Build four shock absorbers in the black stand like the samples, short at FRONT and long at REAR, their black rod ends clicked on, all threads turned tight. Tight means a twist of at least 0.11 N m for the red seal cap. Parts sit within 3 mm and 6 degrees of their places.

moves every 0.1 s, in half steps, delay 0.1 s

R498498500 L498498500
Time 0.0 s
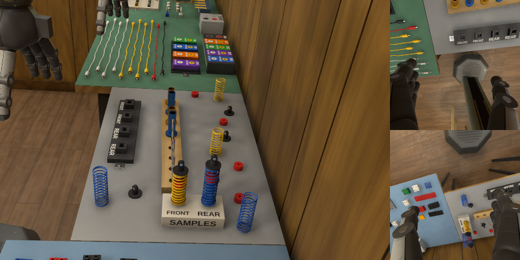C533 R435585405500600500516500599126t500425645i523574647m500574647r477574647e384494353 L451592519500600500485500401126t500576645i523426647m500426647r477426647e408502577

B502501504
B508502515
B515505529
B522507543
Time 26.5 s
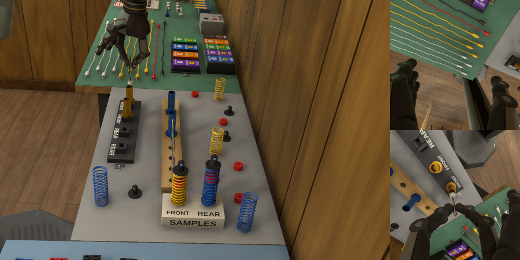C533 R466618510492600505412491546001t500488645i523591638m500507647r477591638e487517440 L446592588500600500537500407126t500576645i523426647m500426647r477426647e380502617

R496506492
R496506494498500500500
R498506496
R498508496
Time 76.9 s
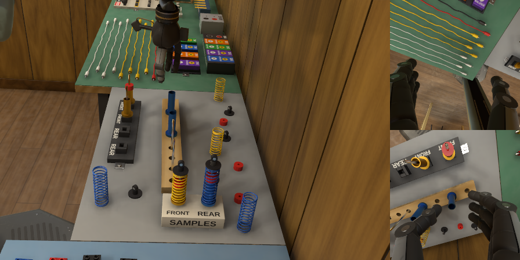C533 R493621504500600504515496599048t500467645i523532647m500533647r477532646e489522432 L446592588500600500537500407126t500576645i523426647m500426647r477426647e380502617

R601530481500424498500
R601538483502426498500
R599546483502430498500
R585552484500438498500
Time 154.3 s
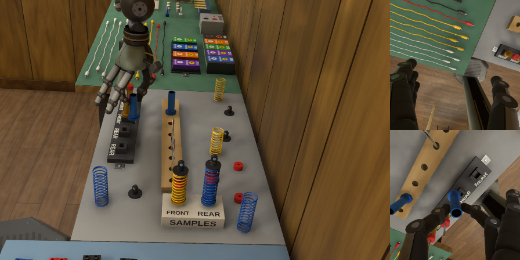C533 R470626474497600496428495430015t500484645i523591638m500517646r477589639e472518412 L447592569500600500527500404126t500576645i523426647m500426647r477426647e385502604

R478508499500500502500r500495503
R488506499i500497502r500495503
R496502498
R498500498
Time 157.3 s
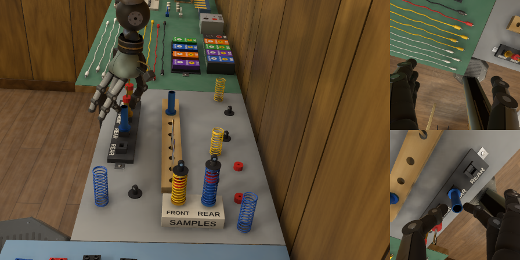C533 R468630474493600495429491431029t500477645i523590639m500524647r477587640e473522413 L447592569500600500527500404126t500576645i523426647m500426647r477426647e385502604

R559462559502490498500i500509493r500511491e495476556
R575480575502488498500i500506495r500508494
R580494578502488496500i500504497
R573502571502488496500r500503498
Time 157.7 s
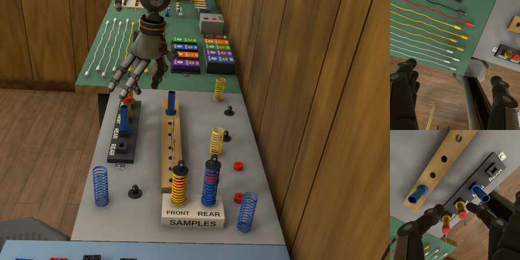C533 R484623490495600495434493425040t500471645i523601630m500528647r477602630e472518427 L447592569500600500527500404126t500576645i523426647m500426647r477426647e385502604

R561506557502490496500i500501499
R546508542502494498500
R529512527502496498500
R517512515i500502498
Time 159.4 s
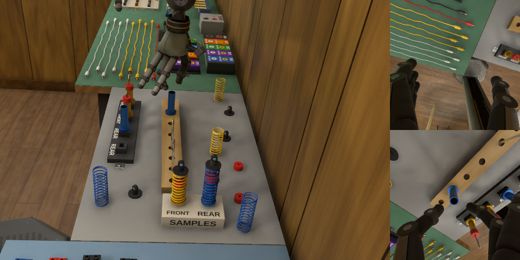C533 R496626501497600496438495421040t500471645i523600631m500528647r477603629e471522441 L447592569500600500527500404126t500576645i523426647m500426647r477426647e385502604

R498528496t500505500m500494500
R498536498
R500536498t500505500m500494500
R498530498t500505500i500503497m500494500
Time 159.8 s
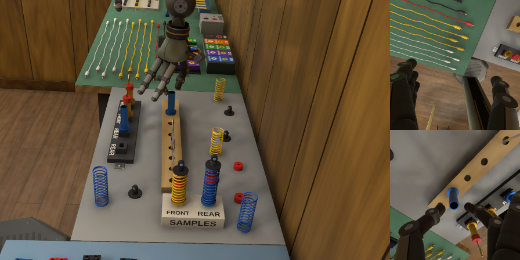C533 R496632501497600496438495421031t500475645i523599632m500523647r477603629e472527442 L447592569500600500527500404126t500576645i523426647m500426647r477426647e385502604

R498518498t500505500m500494500
R498508498t500505500m500494500
R498504496t500505500m500494500
Rt500505500m500494500
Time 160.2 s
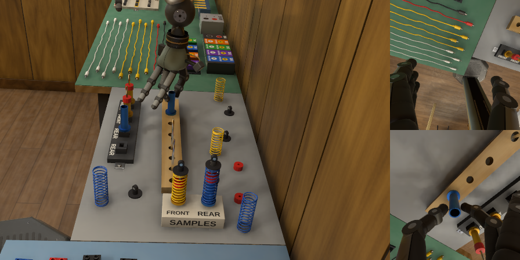C533 R496636501497600496438495421020t500479645i523599632m500517647r477603629e472529442 L447592569500600500527500404126t500576645i523426647m500426647r477426647e385502604

Rt500501500m500499499
Rt500503499i500503498m500494497r500499501
R500496498t500505498i500499501m500491496r500496504
R500484498i500496503r500493506
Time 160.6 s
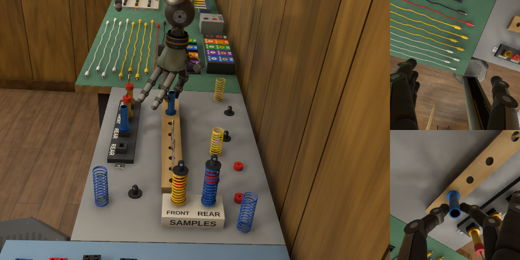C533 R496636501497600496438495421016t500481645i523600632m500515647r477602630e472529442 L447592569500600500527500404126t500576645i523426647m500426647r477426647e385502604

R496468496i500494505m500491497r500492506
R489456484t500505498i500494505r500493505
R478450467i500494504r500494504e498462464
R461458442i500497502r500493504e501462438
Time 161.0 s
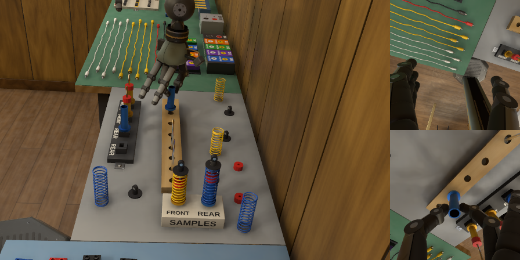C533 R496631500497600496438495421015t500481645i523595636m500514646r477594636e472525440 L447592569500600500527500404126t500576645i523426647m500426647r477426647e385502604

R448470420500502500500i500498501r500493504e502468418
R440480407i500496502r500493504e502478406
R435488401r500494503e496480406
R436494405i500495503
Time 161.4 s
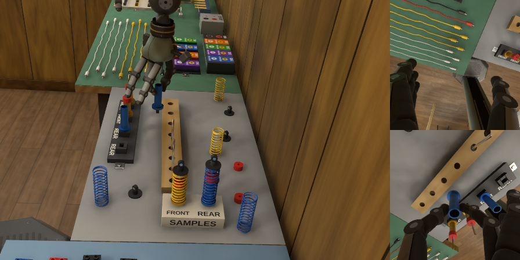C533 R486624484497600496438496422015t500481645i523590639m500514646r477587640e472518422 L447592569500600500527500404126t500576645i523426647m500426647r477426647e385502604

R440498413i500495503
R448502422500502502500
R457506434
R464510448
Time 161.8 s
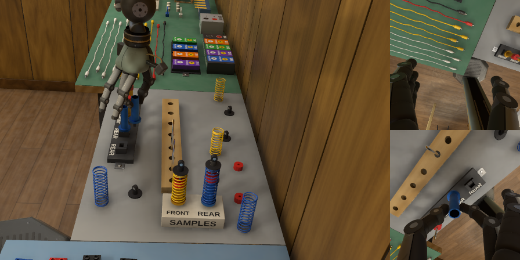C533 R472624464497600497437496422015t500481645i523584642m500514646r477583642e469516400 L447592569500600500527500404126t500576645i523426647m500426647r477426647e384502604

R472512459498500500500
R481512473
R487510485
R494508492
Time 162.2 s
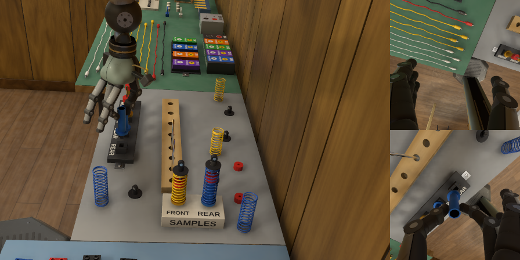C533 R467627456497600496437495422015t500481645i523583643m500514646r477583642e469518395 L447592568500600500527500404126t500576645i523426647m500426647r477426647e385502604

hold
hold
R498498498
hold
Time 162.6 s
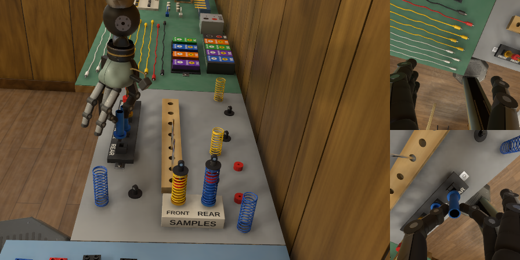C533 R466628456497600496437495423015t500481645i523583643m500514646r477583642e469518395 L447592569500600500527500404126t500576645i523426647m500426647r477426647e385502604

hold
R502502496
R504508494
R504510494502500500500
R504508496
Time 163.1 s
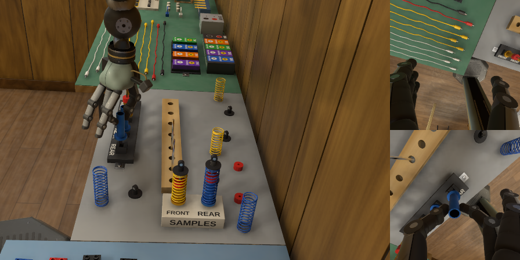C533 R467629455497600496437495423015t500481645i523583643m500514646r477583642e469520394 L447592569500600500527500404126t500576645i523426647m500426647r477426647e385502604

R502508498
R498508500
R496510500
R498512498
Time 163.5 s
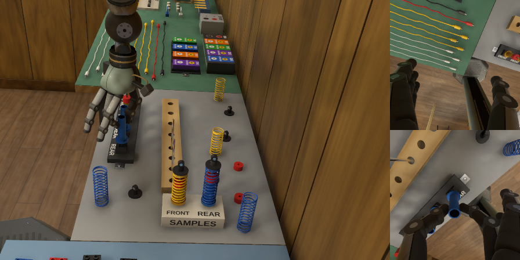C533 R467631455497600497437495422015t500481645i523583643m500514646r477583642e469521394 L447592569500600500527500404126t500576645i523426647m500426647r477426647e385502604

R498512498
R498512498
R498510500
R498506500
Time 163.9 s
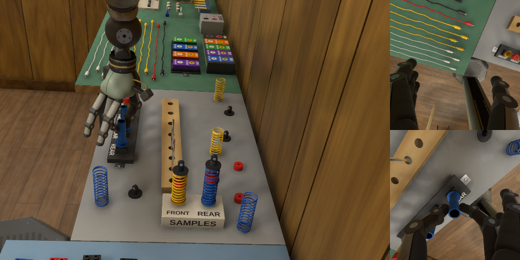C533 R467634455497600497437496422015t500481645i523583643m500514646r477583642e470523395 L447592569500600500527500404126t500576645i523426647m500426647r477426647e385502604

R498502498
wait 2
L498498498
Rt500504499i500499500m500494499
R498502498t500501500m500498500
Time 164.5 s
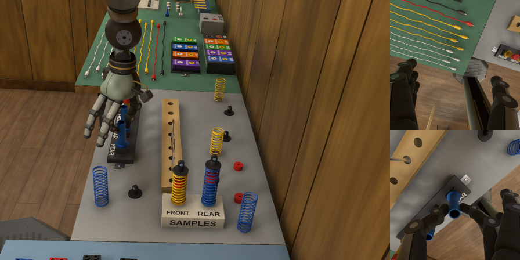C533 R467635455497600497437496422015t500482645i523583643m500514646r477583642e470523395 L447592569500600500527500404126t500576645i523426647m500426647r477426647e385502604

Rt500499500i500501500m500500499
Ri500501500m500500499
R498498500t500499500m500501500
Rt500499500m500501500
R500496498t500497500m500503500
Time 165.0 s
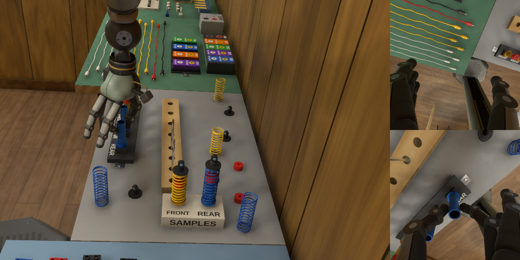C533 R467635455497600497437496422018t500480645i523584643m500516647r477583642e470523395 L447592569500600500527500404126t500576645i523426647m500426647r477426647e385502604

R500484498t500493500i500506496m500508500r500507497e496484500
R500466500t500493500i500511493m500508500r500513492
R510450502t500495500i500512492r500515490
R526442503t500498500i500512491r500512491
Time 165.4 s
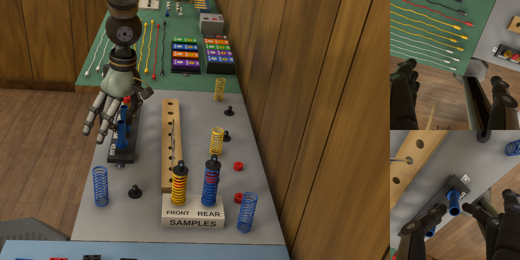C533 R468630455497600497437496422031t500474645i523591639m500523647r477591638e468519394 L447592569500600500527500404126t500576645i523426647m500426647r477426647e385502604

R558450507498500502500i500509493r500508494
R587468510496500502500i500507494m500501500r500505496
R593482512494500502500
R584492508494500502500e510494546
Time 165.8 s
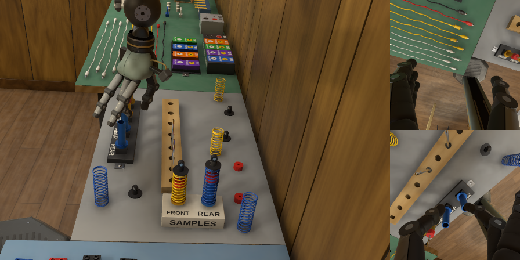C533 R479621456496600496437494423034t500473645i523601631m500525647r477601631e468515395 L446592568500600500527500404126t500576645i523426647m500426647r477426647e385502604

R568498507r500501499
R554500506500500500500
R534506502500500500500
R520508501
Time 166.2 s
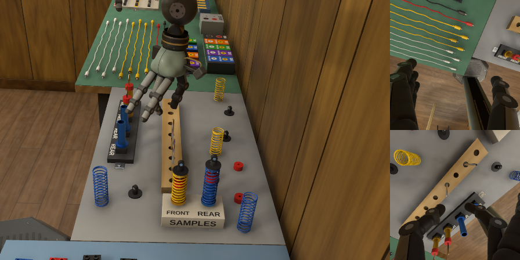C533 R496621458494600493437491423034t500473645i523602629m500525647r477602629e470516404 L447592569500600500527500404126t500576645i523426647m500426647r477426647e384502604

R508506502
R502502500
hold
hold
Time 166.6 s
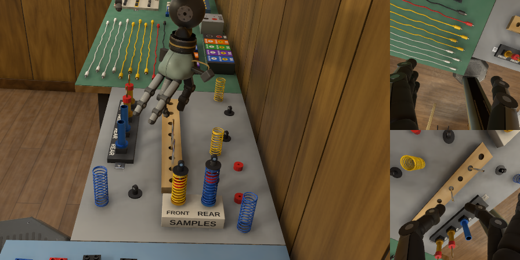C533 R498622458494600493437491423034t500473645i523602629m500525647r477602629e470516405 L447592569500600500527500404126t500576645i523426647m500426647r477426647e384502604

R498516498t500502500m500498500
R498532498t500505500m500495500
R498542498
R498542498t500505500m500495500e514544505
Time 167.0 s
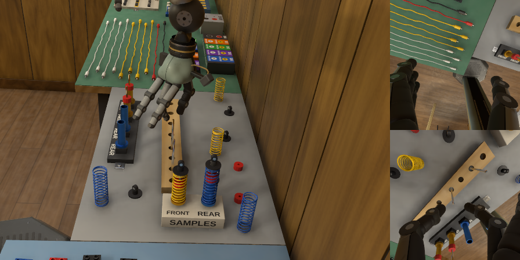C533 R498626458494600493437491423029t500476645i523602629m500522647r477602629e472520406 L447592569500600500527500404126t500576645i523426647m500426647r477426647e384502604

R498534498t500505500m500495500e512540501
R498522498t500505500m500495500
R498512500t500505500m500495500
Rt500505500m500495500
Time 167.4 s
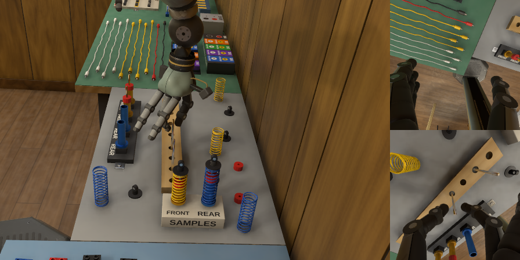C533 R499633458494600493437491423020t500480645i523602629m500518647r477602629e473525405 L447592569500600500527500404126t500576645i523426647m500426647r477426647e384502604

R498500498t500505500m500495500
Rt500505500m500495500
Rt500505500m500495500
Rt500505500m500495500
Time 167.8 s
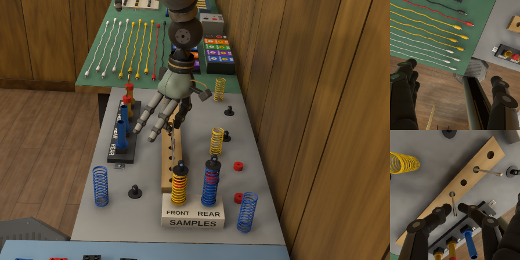C533 R498634458494600493437491423007t500486645i523602629m500511647r477602629e473526406 L447592569500600500527500404126t500576645i523426647m500426647r477426647e384502604

Rt500505500m500495500
Rt500503500m500497500
Rt500503498i500498502m500495497r500498502
R498496498i500495504m500494497r500495504
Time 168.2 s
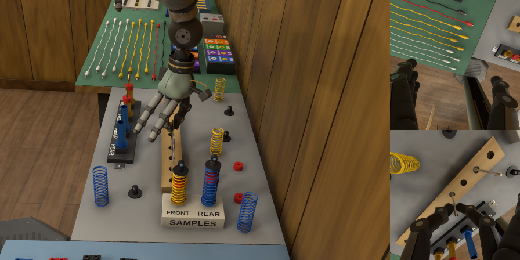C533 R498634458494600493437491423002t500489645i523602629m500509648r477602629e473525405 L447592569500600500527500404126t500576645i523426647m500426647r477426647e384502604

R498484498t500504498i500494505m500492497r500494505
R498468500i500494505m500493498r500494505
R492448502i500495504r500494504
R484434507i500495504r500494504
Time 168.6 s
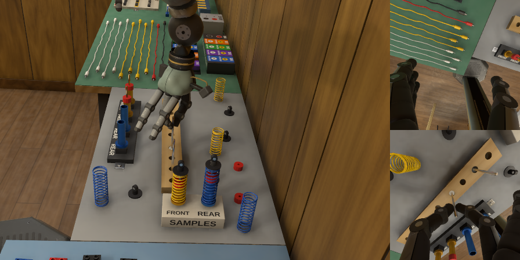C533 R498629458494600493437491423001t500489645i523596634m500508647r477596634e472522404 L447592569500600500527500404126t500576645i523426647m500426647r477426647e384502604

R461426516e484450503
R435426527e482448509
R421438534e484458511
R416452536e491474516
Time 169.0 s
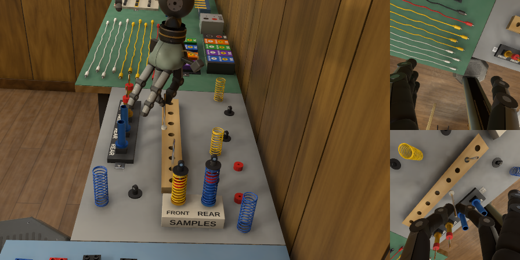C533 R488614463495600493437491423001t500489645i523592637m500508647r477592637e468512404 L447592568500600500527500404126t500576645i523426647m500426647r477426647e384502604

R420466536
R429478531
R441488525
R453494518
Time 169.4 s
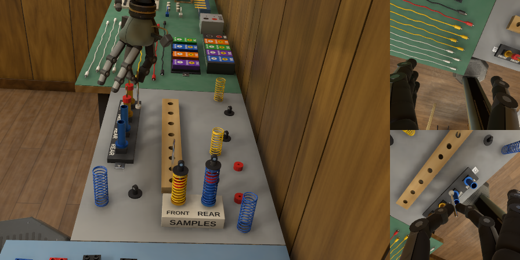C533 R472608471495600493437491423001t500489645i523592638m500508647r477591637e468509408 L447592569500600500527500404126t500576645i523426647m500426647r477426647e385502604

R466502512
R478506507
hold
R496502500
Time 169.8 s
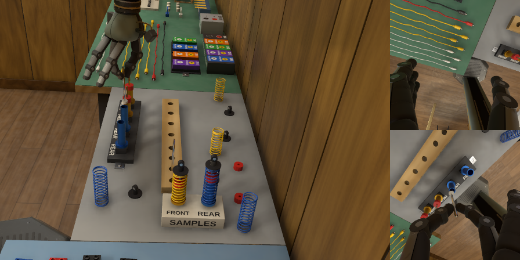C533 R466608473494600493437491423001t500489645i523592638m500508647r477591637e468509410 L447592569500600500527500404126t500576645i523426647m500426647r477426647e385502604

hold
hold
hold
R500502496498500502500
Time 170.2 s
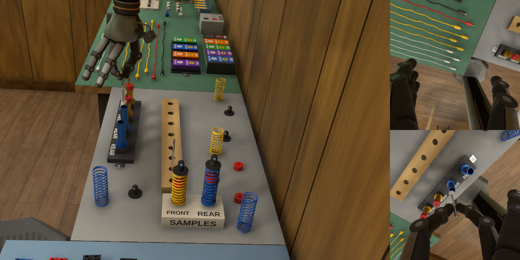C533 R466609474494600493437491423001t500489645i523592638m500508647r477591637e468509410 L447592569500600500527500404126t500576645i523426647m500426647r477426647e385502604

R502504496496500504500
R502506496496500504500
R502506496498500504500
R500508498
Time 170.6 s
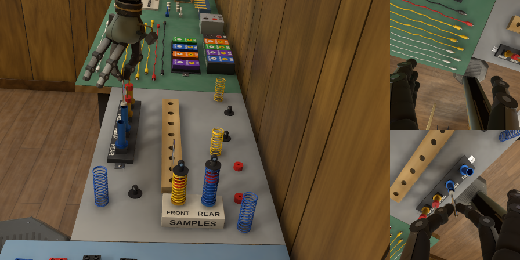C533 R466610473491599491437487423001t500489645i523592638m500508647r477591637e469510411 L447592569500600500527500404126t500576645i523426647m500426647r477426647e385502604

R498508498
R498508498
R498508498
hold
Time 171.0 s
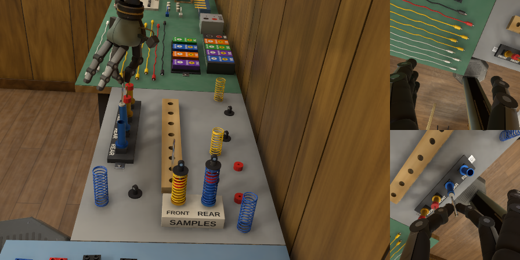C533 R467611473491599491437487423001t500489645i523592638m500508647r477591637e469511412 L447592569500600500527500404126t500576645i523426647m500426647r477426647e385502604

hold
hold
R498494498
R498486498
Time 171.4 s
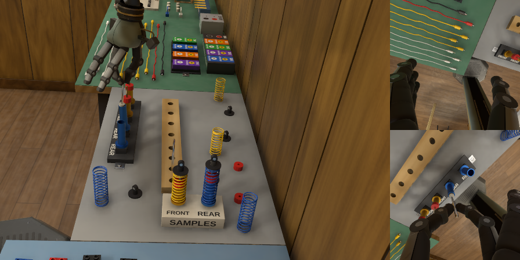C533 R467612473491599491437487423001t500489645i523592638m500508647r477591637e469511412 L447592569500600500527500404126t500576645i523426647m500426647r477426647e385502604

R498482498
R498484498
R494490498
R492496500
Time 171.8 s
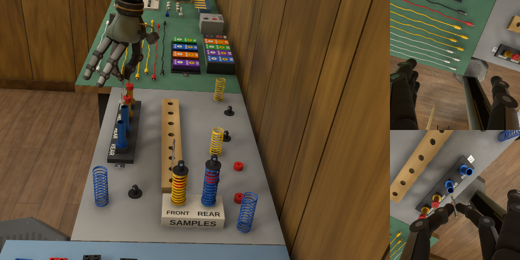C533 R466609473491599491437487423001t500489645i523592638m500508647r477591637e469510411 L447592569500600500527500404126t500576645i523426647m500426647r477426647e385502604

hold
hold
hold
hold
